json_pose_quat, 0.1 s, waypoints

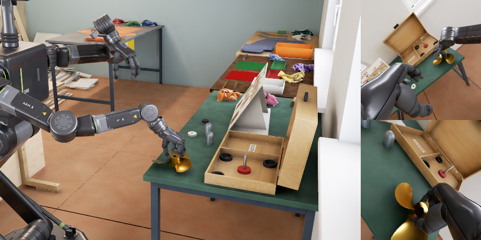R 671 4 844, 0 -1 -100, 95 30 0, 19, tips 13 25 124, 14 71 125, 6 45 62, -10 43 56, -22 42 51. L 420 166 1121, 0 -1 -100, -98 18 0, 65, tips 15 -7 125, 24 -86 126, 6 -87 125, -10 -40 66, -21 -39 59. Base. Camera 988 -1403 1556, -19 91 -36, 98 21 2
{"right": {"position": [0.671, 0.004, 0.844], "rotation": [0.002, 0.592, 0.806, -0.003], "gripper": 0.019, "thumb": [0.013, 0.025, 0.124], "index": [0.014, 0.071, 0.125], "middle": [0.006, 0.045, 0.062], "ring": [-0.010, 0.043, 0.056], "little": [-0.022, 0.042, 0.051]}, "left": {"position": [0.420, 0.166, 1.121], "rotation": [0.002, 0.638, -0.770, 0.004], "gripper": 0.065, "thumb": [0.015, -0.007, 0.125], "index": [0.024, -0.086, 0.126], "middle": [0.006, -0.087, 0.125], "ring": [-0.010, -0.040, 0.066], "little": [-0.021, -0.039, 0.059]}, "base": [0.000, 0.000, 0.000]}

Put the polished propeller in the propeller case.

{"right": {"position": [0.671, 0.004, 0.845], "rotation": [-0.001, 0.592, 0.806, -0.003], "gripper": 0.003, "thumb": [0.018, 0.060, 0.110], "index": [0.020, 0.037, 0.111], "middle": [0.006, 0.044, 0.063], "little": [-0.021, 0.041, 0.051]}, "left": {"rotation": [0.001, 0.635, -0.772, 0.001], "gripper": 0.064, "thumb": [0.015, -0.002, 0.125], "index": [0.022, -0.092, 0.126], "middle": [0.005, -0.073, 0.121]}, "base": [0.000, 0.000, -0.001]}
